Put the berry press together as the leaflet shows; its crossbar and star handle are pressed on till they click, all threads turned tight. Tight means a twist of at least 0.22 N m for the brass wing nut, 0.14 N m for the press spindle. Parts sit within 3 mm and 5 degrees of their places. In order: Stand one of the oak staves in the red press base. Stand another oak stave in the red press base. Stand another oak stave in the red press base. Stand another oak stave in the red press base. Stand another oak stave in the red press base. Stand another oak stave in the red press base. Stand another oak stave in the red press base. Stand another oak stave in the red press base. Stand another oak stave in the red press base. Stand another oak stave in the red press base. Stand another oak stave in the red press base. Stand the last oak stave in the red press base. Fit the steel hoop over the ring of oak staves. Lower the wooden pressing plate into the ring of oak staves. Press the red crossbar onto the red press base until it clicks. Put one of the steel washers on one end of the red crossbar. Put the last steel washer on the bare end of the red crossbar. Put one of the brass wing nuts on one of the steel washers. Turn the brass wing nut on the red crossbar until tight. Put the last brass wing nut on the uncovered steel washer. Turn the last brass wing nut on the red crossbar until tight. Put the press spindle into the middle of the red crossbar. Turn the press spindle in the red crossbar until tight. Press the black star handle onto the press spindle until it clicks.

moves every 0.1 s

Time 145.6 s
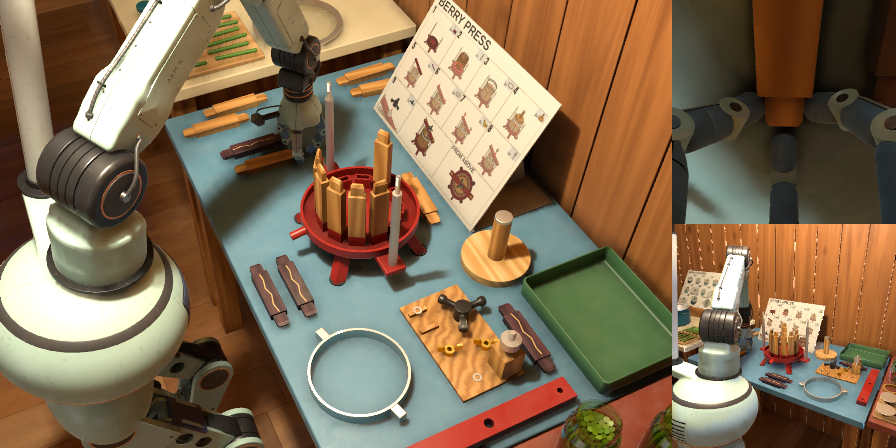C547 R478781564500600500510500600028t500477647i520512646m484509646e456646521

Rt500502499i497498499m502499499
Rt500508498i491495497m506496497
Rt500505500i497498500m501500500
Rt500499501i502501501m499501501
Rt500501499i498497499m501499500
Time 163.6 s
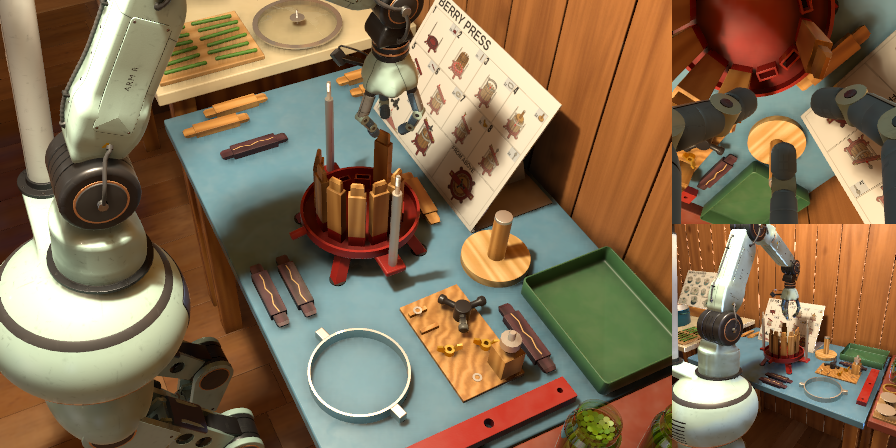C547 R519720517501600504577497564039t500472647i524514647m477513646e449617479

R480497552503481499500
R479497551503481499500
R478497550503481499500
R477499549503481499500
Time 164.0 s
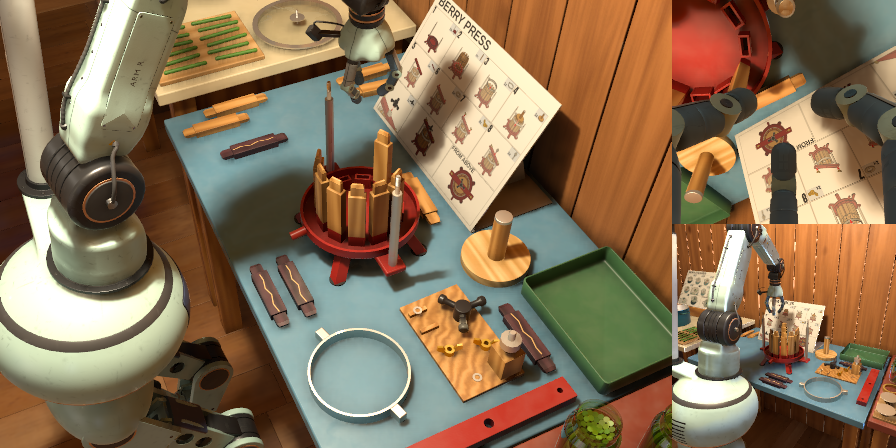C547 R510718539501600507555493583039t500472647i524514647m477513646e448618485

R477503548503482499500
R477514546503482499500
R478524542503484498500
R477530540502484498500
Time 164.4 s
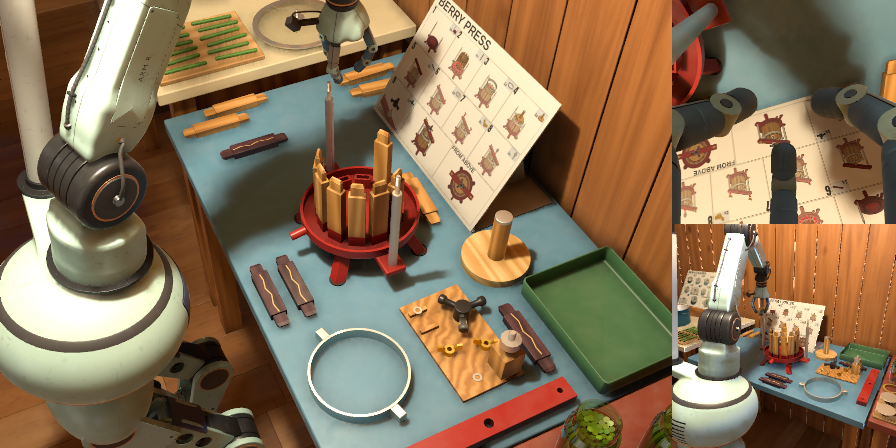C547 R500724560501599511531489594039t500472647i524514647m477513646e448622494

R477531538502484498500
R476532539503485498500
R475532538503485498500
R475532537503485498500
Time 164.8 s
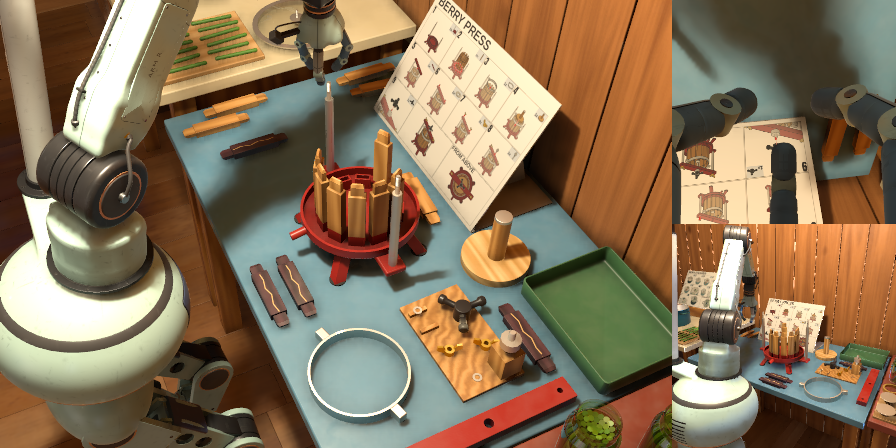C547 R489738577501599513508487599039t500472647i524514647m477513646e449628506

R475532537502485498500
R474531536502485498500
R473531536503485498500
R472531535503485497500
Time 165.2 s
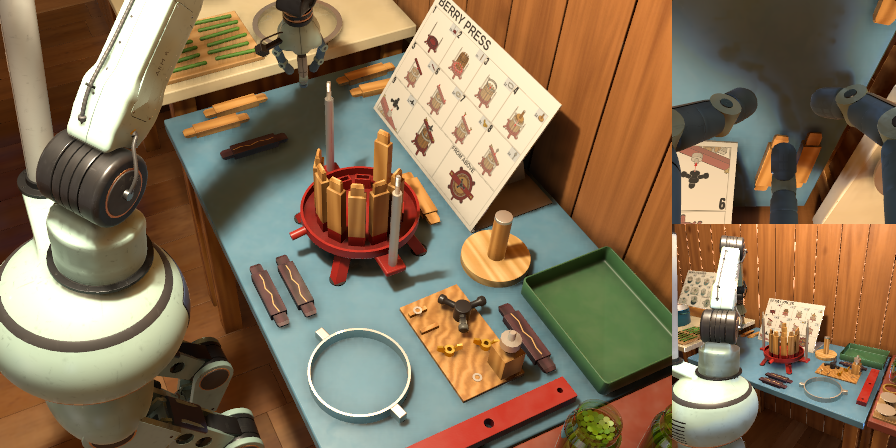C547 R479750591501599516487485598039t500472647i524514647m477513646e448638518

R472531535503485497500
R471531535502485497500
R471531534502485497500
R474529529502487498500
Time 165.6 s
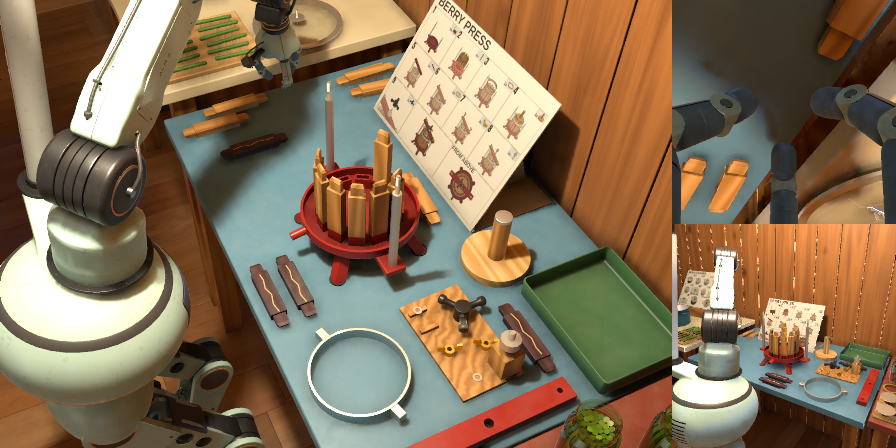C547 R466764606501598518464483592039t500472647i524514647m476513646e444649531

R478525523502489498500
R487515513502494499500
hold
hold
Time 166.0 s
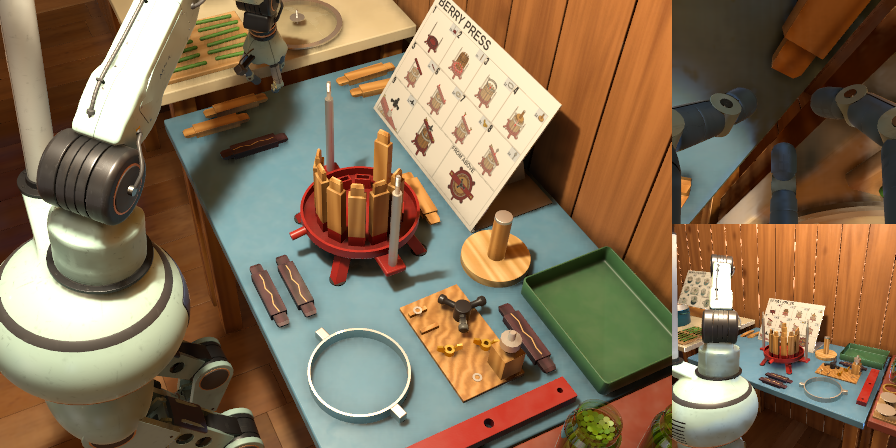C547 R458773615500598521452482586039t500472647i524514647m476513646e441656536

R501500500
hold
R500502500
R500507500
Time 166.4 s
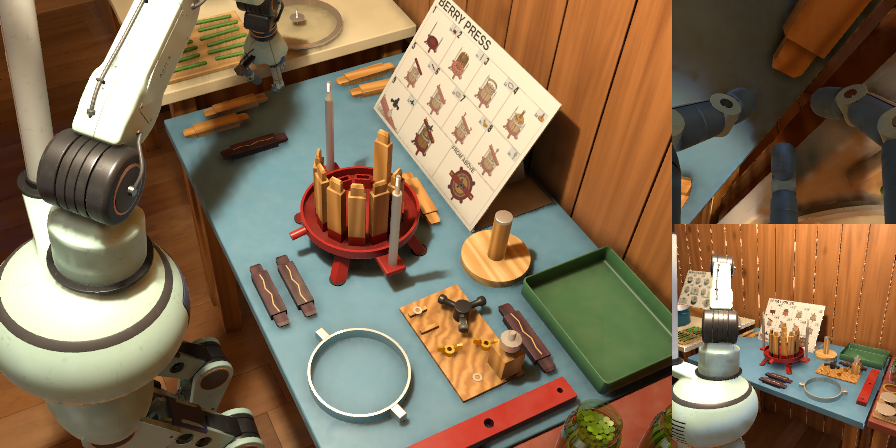C547 R458773615500598521452482586039t500472647i524514647m476513646e442656536

R500513500
R500514500
R500511500
R500507500
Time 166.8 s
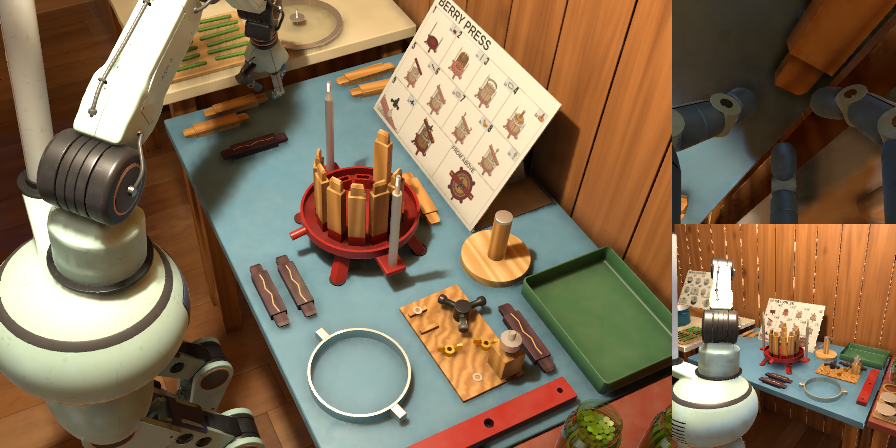C547 R458778615500598521452482586039t500472647i524514647m476513646e442659538

R500504500
R501501498
R502500496
R504500493
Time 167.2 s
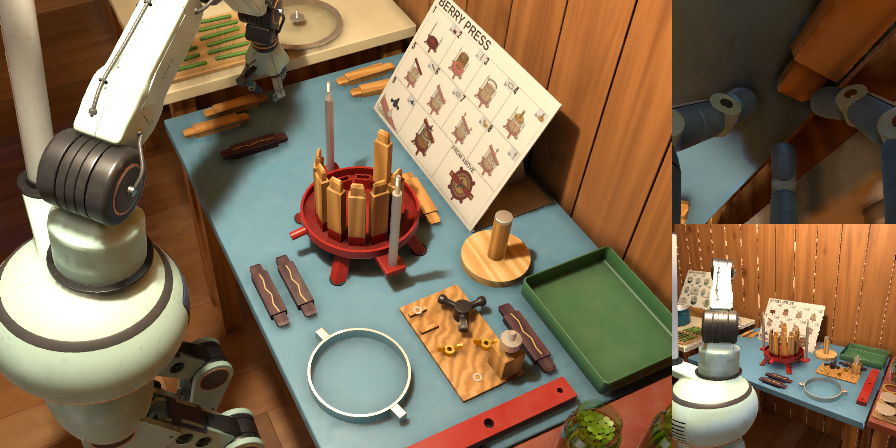C547 R458779614500598521452482586039t500472647i524514647m476513646e443659537

R506500490
R506500489
R506500489
R505500492
